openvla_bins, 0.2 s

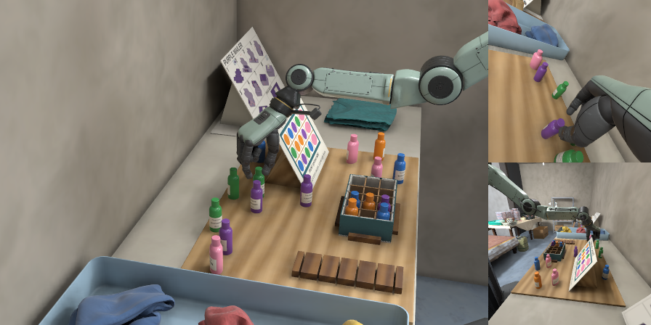R 34 22 1636, -4 90 43, -89 16 -43, 16, tips 19 32 149, 20 80 151, 8 53 89, -14 49 80. Base. Camera 908, 0 -89 -46

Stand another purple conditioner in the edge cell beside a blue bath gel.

128 128 128 128 128 128 34 128 128 128 128 128 128 128 128 128 128 128 128 128 128 128
